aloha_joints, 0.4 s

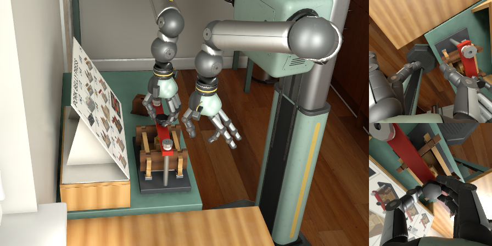R joints 108 4 -108 99 -70 15 50, 467 41 189, 0 1 -100, -69 72 1, 38, tips 0 -26 145, 23 20 145, 0 30 147, -23 21 146. L joints 125 45 -123 130 -70 14 -57, 416 219 223, 0 0 -100, 67 -74 0, 38, tips 0 29 145, 23 -102 129, 0 -27 146, -23 -103 129. Torso joints 766. Base. Camera 1032 1304 1078, -38 -74 -55, -91 42 6
[2.188, 0.790, -2.138, 2.275, -1.223, 0.248, -1.001, 0.30, 0.000, 0.029, 0.145, 0.023, -0.102, 0.129, 0.000, -0.027, 0.146, -0.023, -0.103, 0.129, 1.892, 0.078, -1.893, 1.723, -1.217, 0.266, 0.878, 0.30, 0.000, -0.026, 0.145, 0.023, 0.020, 0.145, 0.000, 0.030, 0.147, -0.023, 0.021, 0.146, 0.766, 0.000, 0.000, 0.000]

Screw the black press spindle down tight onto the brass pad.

[2.187, 0.790, -2.139, 2.275, -1.222, 0.248, -1.001, 0.30, 0.000, 0.029, 0.145, 0.023, -0.102, 0.129, 0.000, -0.026, 0.146, -0.023, -0.102, 0.129, 1.888, 0.074, -1.891, 1.727, -1.225, 0.262, 1.786, 0.18, 0.000, -0.019, 0.143, 0.023, 0.021, 0.145, 0.000, 0.021, 0.145, -0.023, 0.018, 0.145, 0.766, 0.000, 0.000, 0.000]
